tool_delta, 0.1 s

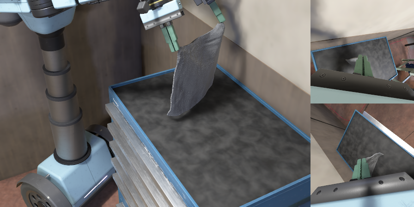R 54 510 954, 36 86 -37, -89 43 12, 2. L 213 508 1143, 55 79 -26, -5 -28 -96, 2. Camera 797, 0 60 80, 100 0 0

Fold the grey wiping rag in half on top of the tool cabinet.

R490520501498498504502 L483487499503495500502
